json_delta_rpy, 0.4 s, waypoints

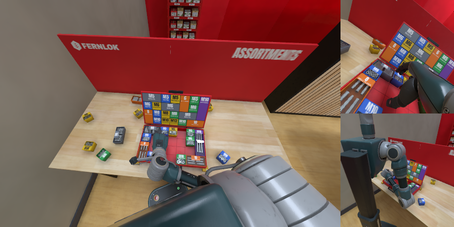R 372 -41 88, 34 -4 -94, 87 -36 33, 79, tips 15 0 124, 24 94 125, 7 94 126, -10 40 66, -22 39 60. Base. Head -20 55. Camera 119 -27 712, 54 -19 -82, -34 -94 0

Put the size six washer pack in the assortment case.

{"arm": {"position": {"x": 61.3, "y": -53.0, "z": 107.9}, "rotation": {"roll": 5.5, "pitch": 13.1, "yaw": 7.3}, "thumb": {"thumb_x": 0.1, "thumb_y": -0.1, "thumb_z": 0.0}, "index": {"index_x": 0.0, "index_y": 0.2, "index_z": 0.0}, "middle": {"middle_x": 0.0, "middle_y": 0.2, "middle_z": 0.0}, "ring": {"ring_x": 0.0, "ring_y": 0.0, "ring_z": 0.1}, "little": {"little_x": 0.3, "little_y": 0.0, "little_z": -0.8}}, "base": {"forward": 0.0, "left": 0.2, "turn_left": 0.0}}
